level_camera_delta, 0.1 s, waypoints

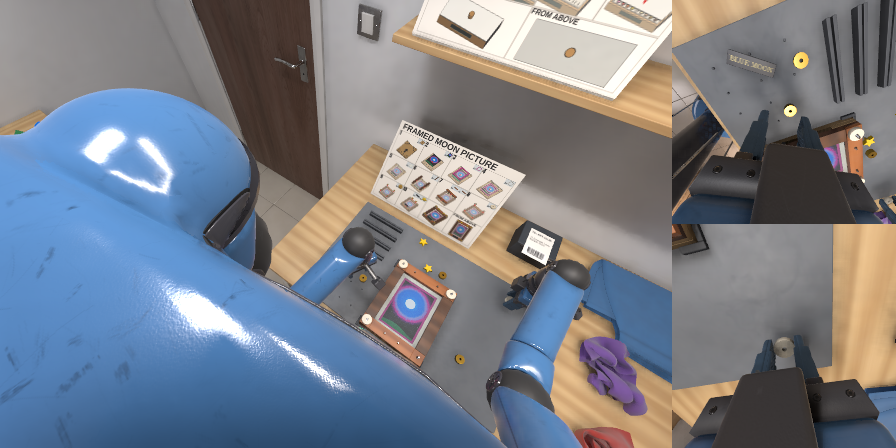R 533 801 206, 0 100 0, 60 0 80, 29. L 66 764 291, 6 99 9, 91 -9 40, 43. Base. Camera 862, 0 86 51, 100 0 0

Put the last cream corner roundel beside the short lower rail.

R452492476500500500471 L518526503491473504500 B500500500
